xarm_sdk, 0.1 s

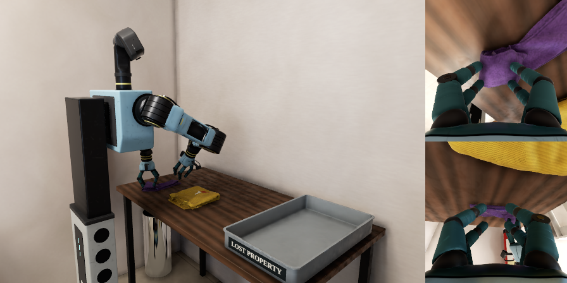R 407 140 96, -12 48 -87, -97 -26 0, 30, tips 18 -23 131, 19 23 131, -19 23 131, -19 -23 131. L 283 274 34, 4 -3 -100, 82 -57 5, 44, tips 18 30 131, 19 -30 131, -19 -30 131, -19 30 131. Base. Camera -429 -1134 562, 63 76 -18, 77 -64 0
right.set_servo_cartesian([406.6, 139.7, 96.3, -179.7, 30.0, -74.9])
right.set_gripper_position(226)
right.move_thumb(18.3, -22.9, 131.2)
right.move_index(18.6, 23.0, 131.1)
right.move_middle(-18.6, 22.9, 131.1)
right.move_ring(-18.6, -22.9, 131.0)
left.set_servo_cartesian([282.9, 274.1, 34.4, 177.3, 0.1, 55.4])
left.set_gripper_position(336)
left.move_thumb(18.5, 30.3, 131.1)
left.move_index(18.6, -30.0, 131.1)
left.move_middle(-18.6, -30.1, 131.3)
left.move_ring(-18.6, 29.7, 130.9)
base.move(0.0, 0.0, 0.0)

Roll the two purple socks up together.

right.set_servo_cartesian([406.5, 139.7, 96.4, -179.7, 30.0, -74.9])
right.set_gripper_position(224)
right.move_thumb(18.3, -23.2, 131.3)
right.move_index(18.6, 22.8, 131.1)
right.move_ring(-18.6, -23.0, 131.0)
left.set_servo_cartesian([283.7, 274.0, 31.7, 177.3, 0.1, 55.4])
left.set_gripper_position(333)
left.move_thumb(18.4, 30.3, 131.0)
left.move_index(18.6, -30.1, 131.0)
left.move_middle(-18.6, -30.2, 131.2)
left.move_ring(-18.6, 29.8, 130.8)
